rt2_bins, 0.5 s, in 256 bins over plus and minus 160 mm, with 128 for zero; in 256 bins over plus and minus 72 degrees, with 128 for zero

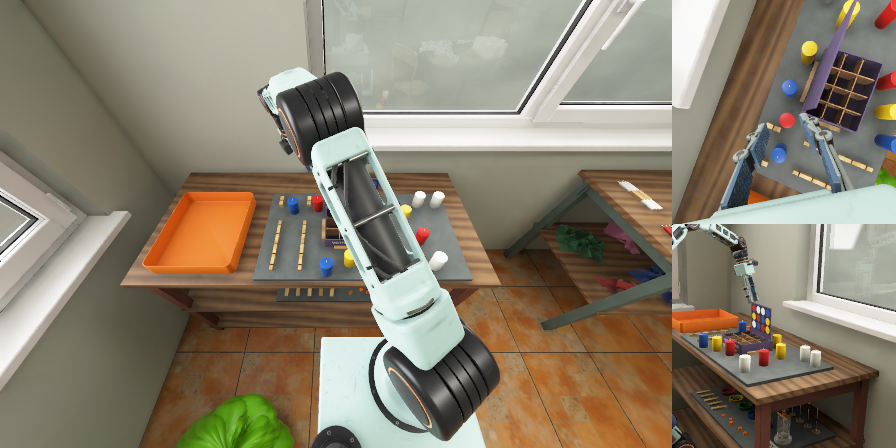R 643 216 227, 19 -25 -95, -81 -58 -1, 55. Base. Head 0 52. Camera -5 135 737, 62 0 -78, 0 -100 0

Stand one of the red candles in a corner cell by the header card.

0 128 131 52 128 129 121 153 128 128 128 128 128
